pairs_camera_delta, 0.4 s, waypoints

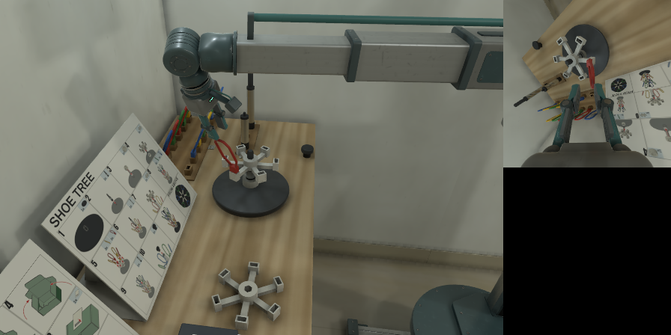R -83 -93 939, 22 57 79, -54 75 -39, 24. Base. Camera 749, -1 -81 -59

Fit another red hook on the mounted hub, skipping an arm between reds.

position x=-56 y=-88 z=+113 rotation rx=-2.1 ry=+4.2 rz=+22.3
